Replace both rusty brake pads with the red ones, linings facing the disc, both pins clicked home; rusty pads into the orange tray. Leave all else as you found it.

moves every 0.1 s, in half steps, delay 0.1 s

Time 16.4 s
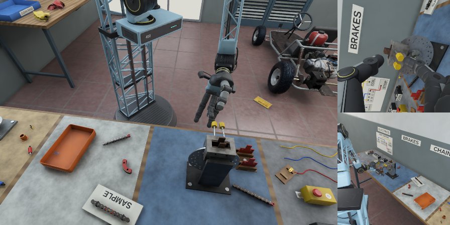C548 R545608355465522409492596526040t500467676i530624657m500531678r470624657e546488462

R508456491518532463500e434440492
R508458491518534463500
R506458487519534461500
R506462484518532463500
R502468478518532463500
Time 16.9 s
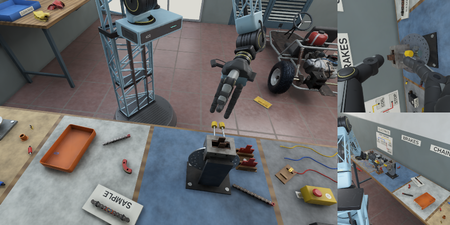C548 R547598353453547426530588537040t500467676i530624657m500531678r470624657e530475459

R498478467518532463500
R493486458518532463500
R490492453518532463500
R491496451519532461500
R490498450519532461500
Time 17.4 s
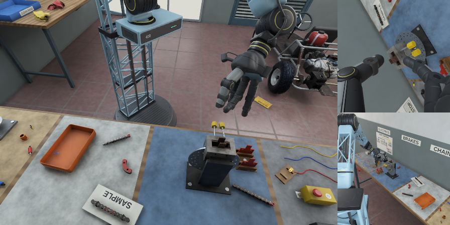C548 R546594344455574450567565536040t500467676i530624657m500531678r470624657e517473448

R487496450518532463500
R487496450518532463500
R489498451518532463500
R489500451518532463500
R486502454519532461500
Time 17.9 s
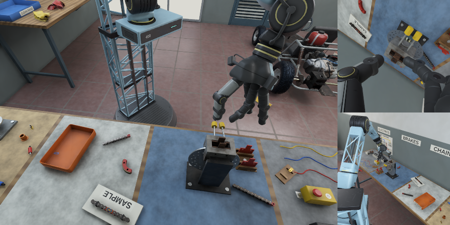C548 R545594332472593475592533520040t500467676i530624657m500531678r470624657e504478433

R485508459519532461500
R487516466518532463500
R492528478517530464500
R493532489514526470500
R493530496509518479500
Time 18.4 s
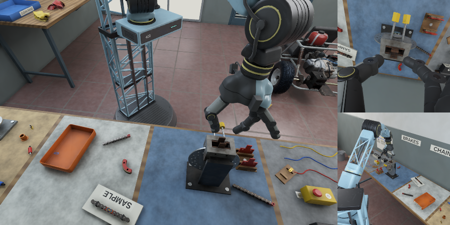C548 R543597324500600495600500495040t500467676i530624657m500531678r470624657e491485420

R497520500506512487500
R500510503
hold
R499502502
hold
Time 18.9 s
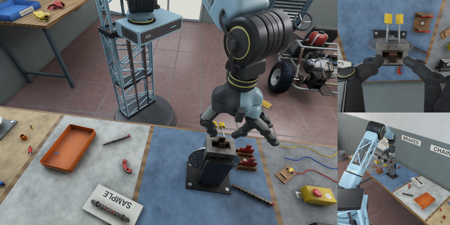C548 R543601324508600499599492488040t500467676i530624657m500531678r470624657e488486419

hold
R502508501t500502500m500498500
R502514501t500505500m500495500
R502524501t500506500m500494500
R500528503501500498500t500505500m500494500
R502526504t500505500m500494500
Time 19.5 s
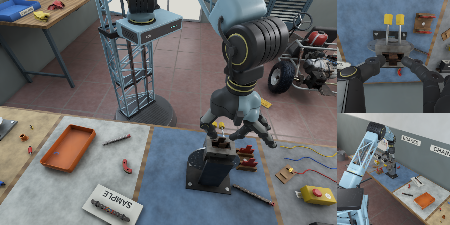C548 R543606324508600499599492487028t500473676i530624657m500524678r470624657e488488417

R502518501t500505500m500494500
R502510501t500505500m500494500
Rt500505500m500494500
Rt500505500m500494500
Rt500501500m500497499
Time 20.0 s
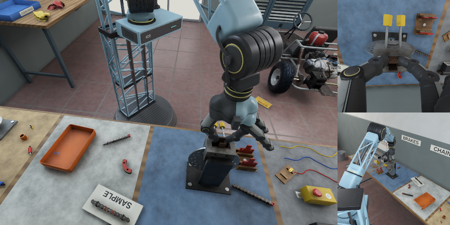C548 R543608324508600499599492488016t500478676i530624657m500518679r470624657e488489417

Rt500504498i500498502m500493497r500498502
Rt500507497i500493505m500488495r500493505
Rt500509496i500493506m500486494r500493506
Ri500492506r500492506
Rt500509497i500492506m500486495r500492506
R500498500i500492505r500492505
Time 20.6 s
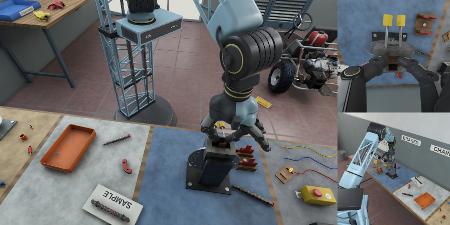C548 R543608324508600499599492488015t500479675i530614665m500517678r470614665e488489416

Ri500492505r500492505
Ri500492505r500492505
Ri500492505r500492505
R500498500i500492505r500492505
Ri500491504r500491504
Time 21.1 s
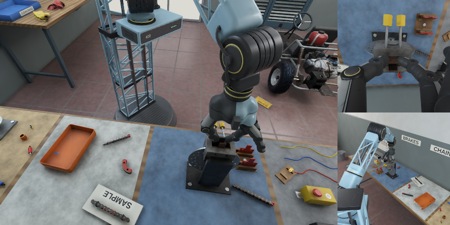C548 R543608324508600499599492488015t500479676i530602672m500517678r470602672e488489416

Ri500492504r500492504
hold
hold
R502492501t500513495i500501500m500480491r500501500
R502486501t500515494i500501500m500477489r500501500
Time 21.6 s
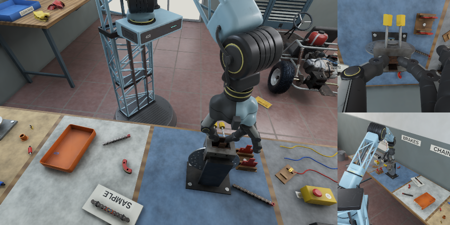C548 R543608324508600499599492488015t500479676i530595676m500517678r470595676e488489417

R499476502m500476489
R499468502i500499500r500499500
R500458500
R500454500
R500452500
